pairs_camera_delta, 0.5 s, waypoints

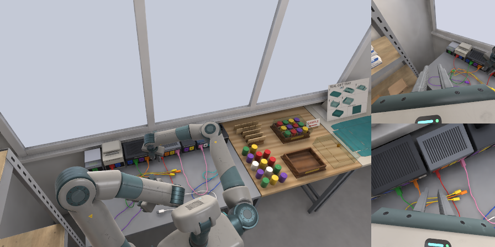R -187 229 1530, 2 52 85, 97 21 -15, 30. L -239 303 1024, -77 16 62, 40 -64 65, 30. Base. Camera 1348, 3 -71 -71

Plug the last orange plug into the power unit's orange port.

R: position x=+103 y=+24 z=-9 rotation rx=-3.0 ry=+32.4 rz=+33.2 | L: position x=-1 y=+0 z=+1 | base forward=+0 left=+0 turn_left=+0.0
